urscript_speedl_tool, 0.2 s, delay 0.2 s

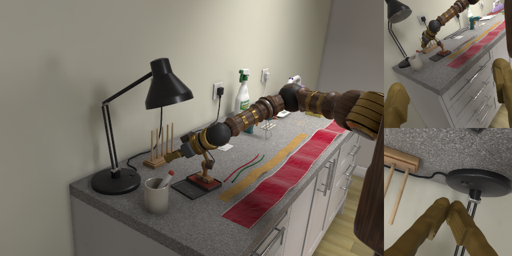R -50 499 1058, -72 58 37, -45 1 -89, 0. L 278 362 390, -17 7 98, 99 3 17, 100. Camera 602, 2 35 94, 100 -5 0

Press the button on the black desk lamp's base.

speedl(in_tool([-0.039, 0.045, 0.198, -0.14, 0.03, -0.10]), a=5) # right
rq_move(255) # right
speedl(in_tool([0.000, 0.000, 0.000, 0.00, 0.00, 0.00]), a=5) # left
rq_move(0) # left
